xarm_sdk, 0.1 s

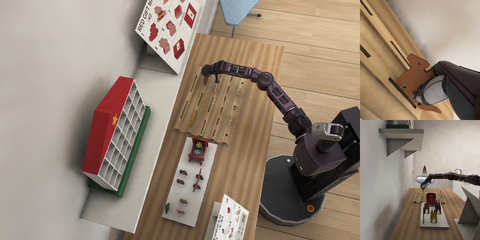R 402 -721 70, -15 -21 -97, 83 -56 0, 2, tips 12 31 104, 17 46 106, 4 45 104, -10 58 103, -23 59 92. Base. Camera 741 342 1794, -4 -43 -90, -96 27 -8
arm.set_servo_cartesian([401.9, -720.7, 70.3, -179.9, 15.0, 56.3])
arm.set_gripper_position(19)
arm.move_thumb(12.2, 31.1, 104.2)
arm.move_index(17.0, 45.6, 105.5)
arm.move_middle(4.0, 45.3, 104.0)
arm.move_ring(-10.5, 58.0, 102.6)
arm.move_little(-23.3, 59.2, 91.5)
base.move(0.0, 0.0, 0.0)

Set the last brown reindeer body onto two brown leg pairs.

arm.set_servo_cartesian([401.5, -720.3, 105.9, -179.9, 15.0, 56.3])
arm.set_gripper_position(2)
arm.move_thumb(11.8, 41.1, 100.6)
arm.move_index(16.8, 40.6, 103.8)
arm.move_middle(4.1, 41.2, 102.0)
arm.move_ring(-10.4, 58.5, 102.6)
arm.move_little(-23.2, 59.8, 91.8)
base.move(0.1, 0.0, 0.0)
